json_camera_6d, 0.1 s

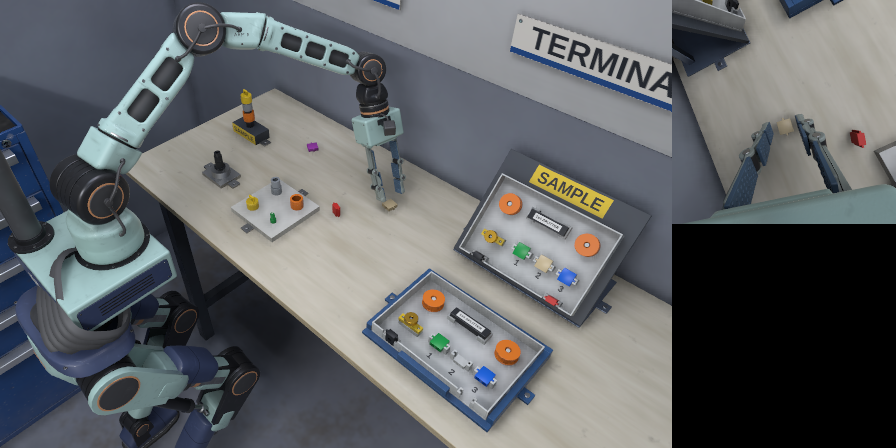R 125 -84 1310, 21 88 43, -84 39 -39, 42. Base. Camera 905, -1 -72 -69
{"arm": {"position": [0.125, -0.084, 1.310], "rotation": [0.507, 0.276, -0.817, -0.836, 0.390, -0.387], "gripper": 0.042}, "base": [0.000, 0.000, 0.000]}

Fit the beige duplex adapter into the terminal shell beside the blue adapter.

{"arm": {"position": [0.126, -0.073, 1.320], "rotation": [0.535, 0.262, -0.803, -0.815, 0.410, -0.409], "gripper": 0.042}, "base": [0.000, 0.000, 0.000]}
